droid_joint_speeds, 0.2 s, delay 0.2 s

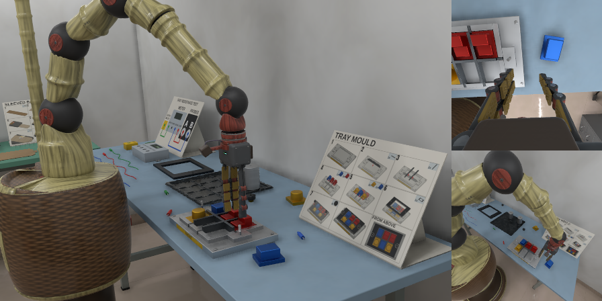R joints 47 19 33 87 0 42 -51, 421 -421 937, -1 2 -100, 7 -100 -2, 52. Torso joints 252. Base. Camera -35 -1548 1376, 35 91 -23, 92 -37 -7

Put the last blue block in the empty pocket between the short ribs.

[0.02, 0.41, -0.11, -0.41, -0.03, 0.10, 0.35, 0.51, 0.000, 0.000, 0.000, 0.00]
